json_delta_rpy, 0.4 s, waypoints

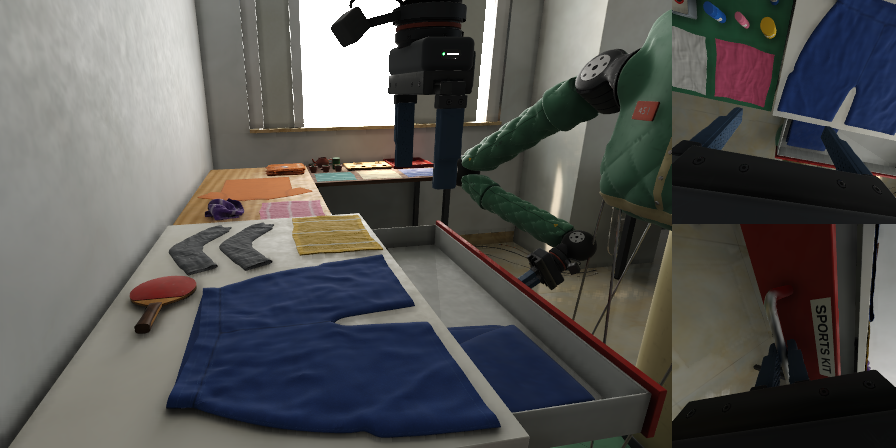R 308 -186 736, 82 0 -57, 57 0 82, 12. L 819 343 1206, 0 0 -100, 0 -100 0, 110. Base. Camera 979 757 1285, -15 -94 -32, -99 16 -2

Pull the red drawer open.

{"right": {"position": {"x": -16.6, "y": 1.1, "z": 2.2}, "rotation": {"roll": 0.4, "pitch": 0.5, "yaw": 0.0}, "grip": 0.01}, "left": {"position": {"x": -0.2, "y": 0.0, "z": 0.4}}, "base": {"forward": 0.0, "left": 0.1, "turn_left": 0.0}}
